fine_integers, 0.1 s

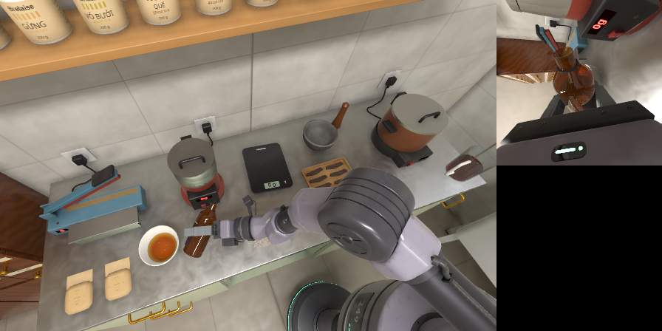R 663 -1 144, 84 37 -40, -25 -38 -89, 57. Camera 439 94 864, 22 -45 -87, -89 -45 0
66284,-78,14389,-18882,9128,-8848,5680

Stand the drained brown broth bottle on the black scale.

64324,-5245,14324,-19891,8530,-9754,5300
